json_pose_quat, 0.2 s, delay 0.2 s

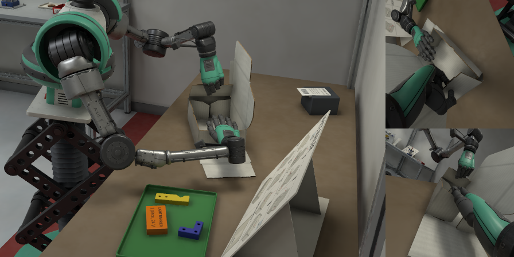R 463 -97 11, -13 58 -81, 4 81 58, 28, tips 48 105 74, 27 143 97, 5 153 102, -18 145 98, -40 122 86. L 455 113 121, 21 48 -86, -9 88 47, 0, tips 18 -33 108, 20 -47 107, 7 -45 63, -10 -43 56, -22 -42 51. Base. Camera 294 -1463 748, 6 90 -44, 100 -5 4
{"right": {"position": [0.463, -0.097, 0.011], "rotation": [0.067, -0.001, -0.950, -0.304], "gripper": 0.028, "thumb": [0.048, 0.105, 0.074], "index": [0.027, 0.143, 0.097], "middle": [0.005, 0.153, 0.102], "ring": [-0.018, 0.145, 0.098], "little": [-0.040, 0.122, 0.086]}, "left": {"position": [0.455, 0.113, 0.121], "rotation": [0.112, -0.017, 0.963, 0.245], "gripper": 0.000, "thumb": [0.018, -0.033, 0.108], "index": [0.020, -0.047, 0.107], "middle": [0.007, -0.045, 0.063], "ring": [-0.010, -0.043, 0.056], "little": [-0.022, -0.042, 0.051]}, "base": [0.000, 0.000, 0.000]}

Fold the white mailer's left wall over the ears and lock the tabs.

{"right": {"position": [0.461, -0.096, -0.004], "rotation": [0.079, -0.003, -0.950, -0.303], "gripper": 0.030, "thumb": [0.052, 0.103, 0.077], "index": [0.027, 0.144, 0.096], "ring": [-0.017, 0.144, 0.098], "little": [-0.041, 0.121, 0.087]}, "left": {"position": [0.457, 0.112, 0.120], "rotation": [0.111, -0.016, 0.963, 0.244], "gripper": 0.043, "thumb": [0.015, -0.003, 0.125], "index": [0.020, -0.089, 0.128], "middle": [0.004, -0.073, 0.118], "ring": [-0.010, -0.042, 0.060], "little": [-0.021, -0.041, 0.054]}}
